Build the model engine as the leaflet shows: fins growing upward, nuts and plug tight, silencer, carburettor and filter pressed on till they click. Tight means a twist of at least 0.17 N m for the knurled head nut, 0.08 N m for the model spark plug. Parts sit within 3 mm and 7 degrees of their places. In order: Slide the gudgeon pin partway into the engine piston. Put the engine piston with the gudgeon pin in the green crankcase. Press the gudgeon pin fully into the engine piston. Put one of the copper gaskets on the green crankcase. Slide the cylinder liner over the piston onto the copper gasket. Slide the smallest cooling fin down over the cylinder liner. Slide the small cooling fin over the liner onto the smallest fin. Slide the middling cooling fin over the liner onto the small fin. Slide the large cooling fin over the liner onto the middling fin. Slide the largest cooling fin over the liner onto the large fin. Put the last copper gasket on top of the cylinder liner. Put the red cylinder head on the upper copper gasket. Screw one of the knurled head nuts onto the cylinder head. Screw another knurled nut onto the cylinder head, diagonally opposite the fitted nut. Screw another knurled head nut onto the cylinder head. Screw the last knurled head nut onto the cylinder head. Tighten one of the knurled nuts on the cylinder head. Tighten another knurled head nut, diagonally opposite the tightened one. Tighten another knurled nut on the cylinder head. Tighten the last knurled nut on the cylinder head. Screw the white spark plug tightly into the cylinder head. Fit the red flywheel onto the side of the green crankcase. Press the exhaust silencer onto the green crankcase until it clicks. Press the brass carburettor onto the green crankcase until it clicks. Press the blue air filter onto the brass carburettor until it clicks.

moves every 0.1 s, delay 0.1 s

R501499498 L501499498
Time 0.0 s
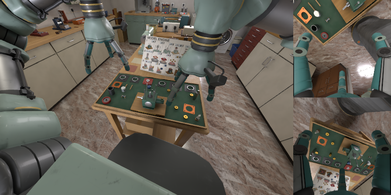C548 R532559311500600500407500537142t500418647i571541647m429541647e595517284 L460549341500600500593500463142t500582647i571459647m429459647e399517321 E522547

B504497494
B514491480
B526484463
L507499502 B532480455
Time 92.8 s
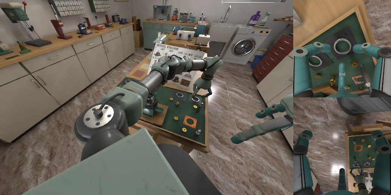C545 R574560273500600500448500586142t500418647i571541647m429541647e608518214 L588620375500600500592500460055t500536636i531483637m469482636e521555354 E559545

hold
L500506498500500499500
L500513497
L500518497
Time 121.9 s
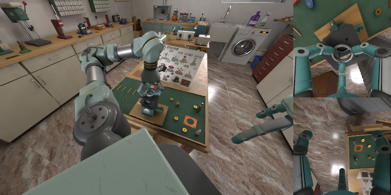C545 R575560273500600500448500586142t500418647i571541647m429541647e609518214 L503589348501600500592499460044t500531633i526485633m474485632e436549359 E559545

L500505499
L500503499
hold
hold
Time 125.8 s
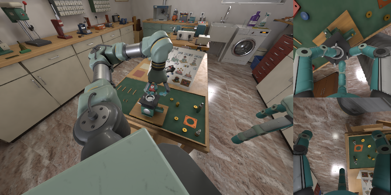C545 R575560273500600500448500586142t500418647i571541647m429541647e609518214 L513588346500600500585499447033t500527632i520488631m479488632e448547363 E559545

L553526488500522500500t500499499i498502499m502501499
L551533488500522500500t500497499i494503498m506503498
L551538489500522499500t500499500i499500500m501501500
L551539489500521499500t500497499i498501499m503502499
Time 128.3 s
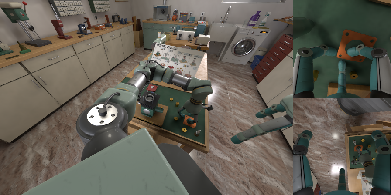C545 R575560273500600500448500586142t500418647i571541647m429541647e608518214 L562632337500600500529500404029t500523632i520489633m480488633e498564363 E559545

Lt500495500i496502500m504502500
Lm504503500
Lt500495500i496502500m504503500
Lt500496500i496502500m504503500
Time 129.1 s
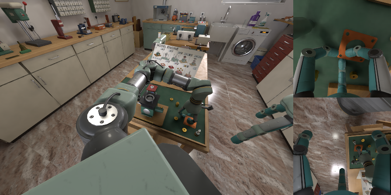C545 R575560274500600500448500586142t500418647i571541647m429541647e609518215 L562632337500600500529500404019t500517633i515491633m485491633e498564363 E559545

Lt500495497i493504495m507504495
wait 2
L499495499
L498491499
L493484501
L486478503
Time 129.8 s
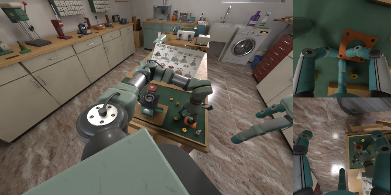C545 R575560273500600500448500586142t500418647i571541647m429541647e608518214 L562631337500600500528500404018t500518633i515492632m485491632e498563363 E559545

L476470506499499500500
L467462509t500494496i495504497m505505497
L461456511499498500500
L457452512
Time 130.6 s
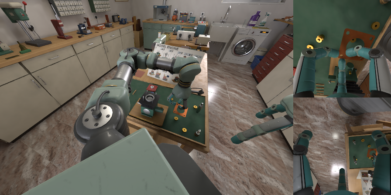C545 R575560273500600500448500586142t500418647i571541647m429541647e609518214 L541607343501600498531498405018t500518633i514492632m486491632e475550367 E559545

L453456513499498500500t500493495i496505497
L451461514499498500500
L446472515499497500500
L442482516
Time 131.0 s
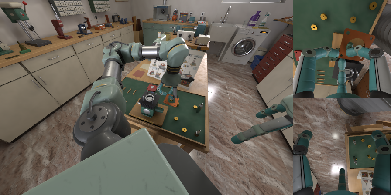C545 R575560273500600500448500586142t500418647i571541647m429541647e609518214 L524591349502600497533497406018t500518633i514492632m486491632e453545365 E559545

L442493516499498501500m504505497
L446499514499498501500
L458504511
L470505508499498500500
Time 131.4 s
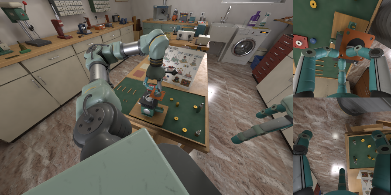C545 R575560273500600500448500586142t500418647i571541647m429541647e609518214 L507588354502600496535496407018t500518633i514492632m486492632e439547360 E559545

L484504504
Li497505497m503505497
L498499499
hold
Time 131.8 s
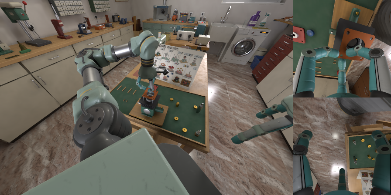C545 R575560273500600500448500586142t500418647i571541647m429541647e609518214 L500590356502600495537495407018t500518633i514492632m486492632e431550357 E559545

hold
L498500499495500498500
L498502500491500497500
L498505501490500497500t500493494i498505498m502505498
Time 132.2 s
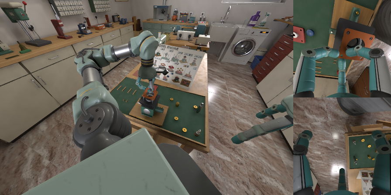C545 R575560273500600500448500586142t500418647i571541647m429541647e609518214 L500590356502600495537494407018t500519634i514492632m486492632e431550357 E559545

L498506500
L499506499497500499500
L500505498
L500503498
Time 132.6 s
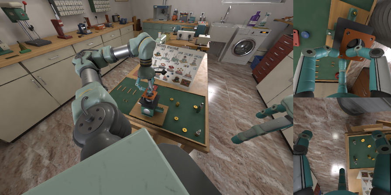C545 R575560273500600500448500586142t500418647i571541647m429541647e609518214 L499592356505599486536485408018t500518632i515493632m485493632e429551356 E559545

L499502499
hold
hold
L499504499
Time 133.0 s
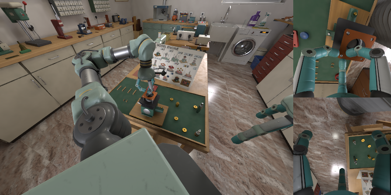C545 R575560273500600500448500586142t500418647i571541647m429541647e609518214 L499594356505599485537484408018t500518632i515493632m485493632e428551356 E559545

L499509499
L499513499
L499511499t500495496i497503498m502503498
L499507499t500498499i499501500m501501500
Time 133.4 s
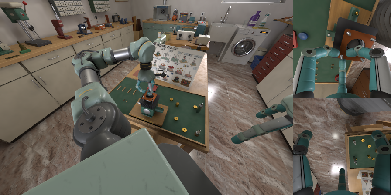C545 R575560273500600500448500586142t500418647i571541647m429541647e609518214 L499597356505599485537484408018t500518632i515493632m485493632e428552355 E559545

Lt500501500i501500500m499500500
Lt500502500i502499500m498499500
Lt500504500i503498500m496498500
Lt500506500i506496500m494496500
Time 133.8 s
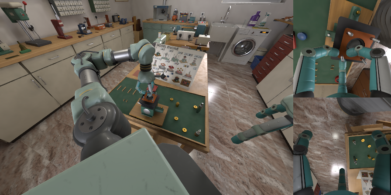C545 R575560273500600500448500586142t500418647i571541647m429541647e609518214 L499598356505599485537484408021t500520632i516493632m484492632e428552355 E559545

Li505496500m495496500
hold
Li501498500
hold
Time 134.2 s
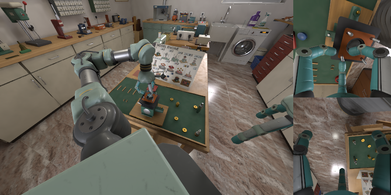C545 R575560273500600500448500586142t500418647i571541647m429541647e609518214 L499598356505599485537484408033t500525632i521488633m479488632e428552355 E559545

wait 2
L500489498
L500480498t500501500i502499500m498498500
L500474500
L500476502501499500500
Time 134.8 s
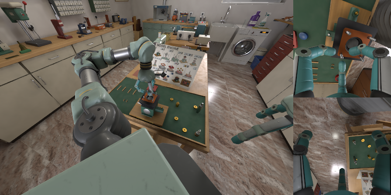C545 R575560273500600500448500586142t500418647i571541647m429541647e609518214 L499594356505599485536484408036t500526632i523487633m477487632e428551355 E559545

L502482511501495500500i501499500
L504491520502490501500
L506502530502486502500
L508513538503483502500
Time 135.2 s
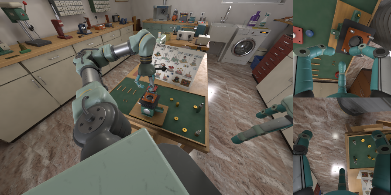C545 R575560273500600500448500586142t500418647i571541647m429541647e609518214 L500590362506599487545486412038t500527632i523486633m477486632e431550357 E559545

L509522545503480503500
L510528550504478503500
L511531553504477503500
L511533554505476503500
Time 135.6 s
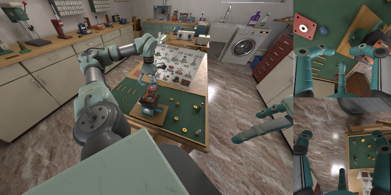C545 R575560273500600500448500586142t500418647i571541647m429541647e609518214 L504599379505600491565490424038t500527632i524486633m477486632e436550359 E559545

L511533555505476503500
L511533554505476504500
L510531552504477503500
Re500501501 L510528547504479503500e536502511
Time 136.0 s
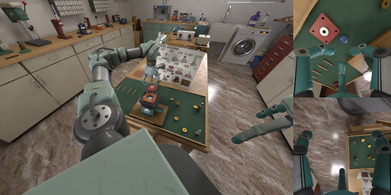C545 R575560273500600500448500586142t500418647i571541647m429541647e609518214 L508610397502600496583496445038t500527632i524486633m477486632e446551363 E559545

L508522538504483502500
L506514527504488502500
L503507515503493501500
hold
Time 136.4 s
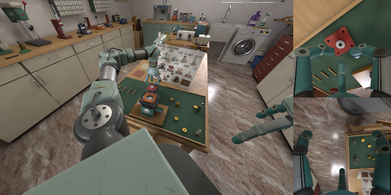C545 R575560273500600500448500586142t500418647i571541647m429541647e609518214 L510617408500600499591500459038t500527632i524486633m477486632e453552365 E559545

hold
hold
hold
L499506499500500499500
L499514499
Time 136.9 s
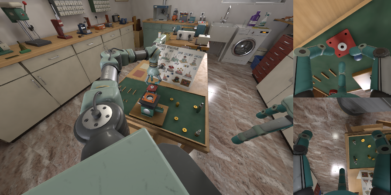C545 R575560273500600500448500586142t500418647i571541647m429541647e609518214 L510617409500600500592500460038t500527632i524486633m477486632e454552365 E559545

L499520499
L500521498
L500519498500500500500
L500516498
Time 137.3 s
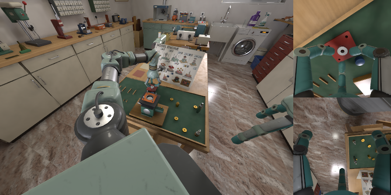C545 R575560273500600500448500586142t500418647i571541647m429541647e609518214 L510625409500600500592500460038t500527632i524486633m477486632e455555365 E559545

L499510499
hold
hold
Lt500496500i496502500m503502500
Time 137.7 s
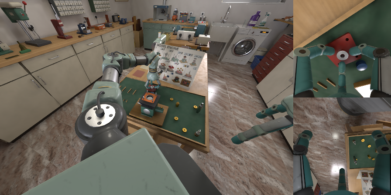C545 R575560273500600500448500586142t500418647i571541647m429541647e609518214 L510628409500600500592500460038t500527632i524486633m477486632e455556365 E559545

Lt500495500m504503500
Li496503500
Lt500497501i496503500m504503500
Li496503500m504502500
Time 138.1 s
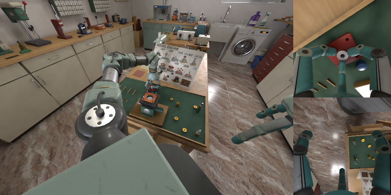C545 R575560273500600500448500586142t500418647i571541647m429541647e609518214 L510628409500600500592500460029t500522632i520489633m480489632e455556365 E559545

Lt500497500i495502500m504502500
Lt500502500i495502500m501500500
Lt500499499i497501498m503501498
Lt500497498i496503497m505503497
Lt500496498i495503497m506503497
Lm505503498
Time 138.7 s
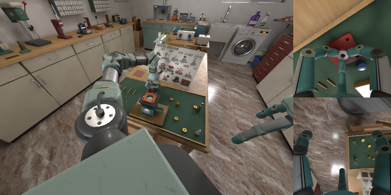C545 R575560273500600500448500586142t500418647i571541647m429541647e609518214 L510628409500600500592500460022t500520632i515491632m483490632e455556365 E559545

L500499498i496502498
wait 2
L500495498
L500490496
L499482491
L498474484t500496498i495502497m505504496
L496465474
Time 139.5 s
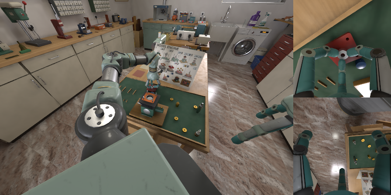C545 R575560273500600500448500586142t500418647i571541647m429541647e609518214 L510626408500600500592500460022t500520632i515491632m484490633e454555365 E559545

L495458464t500495497i494503496m507505495
L494453457
L494451453t500494497i493504495m508505494
L494451452i492505495m509506494
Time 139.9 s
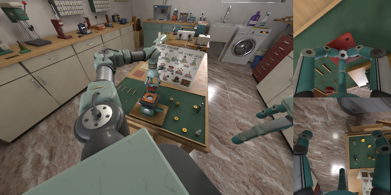C545 R575560273500600500448500586142t500418647i571541647m429541647e609518214 L508612396501600501592500460022t500520632i515491632m483490633e444551362 E559545

L494451451t500493496i491505494m510506493
L494451451
L494452451t500491495i490505493m511507492
L495456455
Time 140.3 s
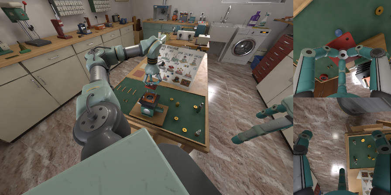C545 R575560273500600500448500586142t500418647i571541647m429541647e609518214 L506598382501600501592500460022t500520633i515491632m483490633e440549361 E559545

L495462458t500490494i489506492m513508491
L495473459
L494483456
L494493451499500500500
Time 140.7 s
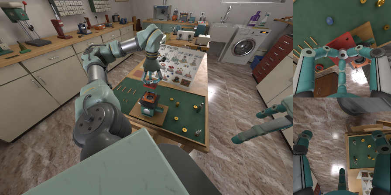C545 R575560273500600500448500586142t500418647i571541647m429541647e609518214 L505585368501600501592500460022t500520633i515491632m483490633e438548360 E559545

L494499449
L495503456
L496505467
L497504481
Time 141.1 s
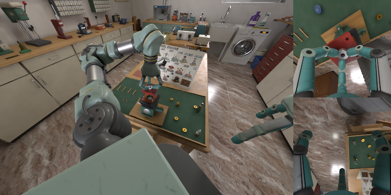C545 R575560273500600500448500586142t500418647i571541647m429541647e609518214 L503585353501600501592500460022t500520633i515491632m483490633e436548359 E559545

L499501491
hold
hold
L500501499499501500500
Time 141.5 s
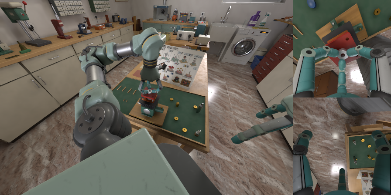C545 R575560273500600500448500586142t500418647i571541647m429541647e609518214 L502586348501600500592499460022t500520633i515491632m483490633e436548359 E559545

L501504499498502500500
L500507499
L500507499
hold
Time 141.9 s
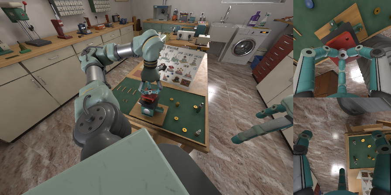C545 R575560273500600500448500586142t500418647i571541647m429541647e609518214 L502588348500600498591499459022t500520633i515491632m483490633e436548359 E559545

hold
L500499498i489506493m513508490
hold
hold
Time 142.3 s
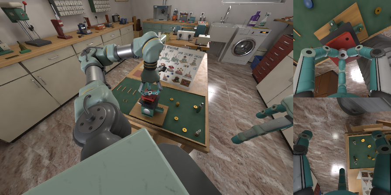C545 R575560273500600500448500586142t500418647i571541647m429541647e609518214 L502589348500600498591499459021t500520633i515491632m483490633e435549359 E559545

hold
L499503499
L499508499
L499511498
L500510498t500493495i492505495m510506493
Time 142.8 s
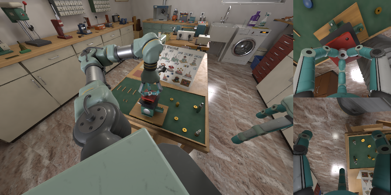C545 R575560273500600500448500586142t500418647i571541647m429541647e609518214 L502591348500600498591499459021t500520633i515491633m483490633e435549359 E559545

L500506498t500497499i497502499m504502498
Lt500501500i501500500m499500500
Lt500502500i502499500m498499500
Lt500504500i503498500m497498500
